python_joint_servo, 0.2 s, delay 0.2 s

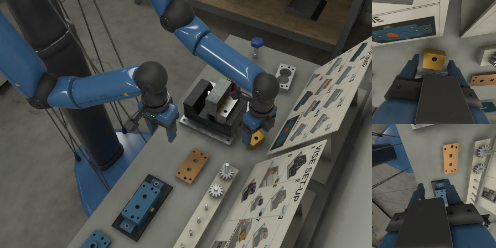R joints -29 6 108 0 -114 -70, 411 -33 171, 0 0 -100, 99 15 0, 52. L joints -3 27 55 0 -82 -9, 588 191 48, 0 0 -100, -21 -98 0, 74. Torso joints 844. Base. Camera 838 -377 973, -40 41 -82, 77 63 -6
right.servo_j([-0.501, 0.097, 1.887, 0.004, -1.981, -1.216])
right.gripper.move(0.052)
left.servo_j([-0.047, 0.475, 0.955, 0.004, -1.430, -0.165])
left.gripper.move(0.074)
torso.move(0.844)
base.move(0.000, 0.000, 0.000)

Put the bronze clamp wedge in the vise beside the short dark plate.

right.servo_j([-0.501, 0.096, 1.888, 0.004, -1.982, -1.216])
left.servo_j([-0.049, 0.490, 0.863, -0.002, -1.347, -0.162])
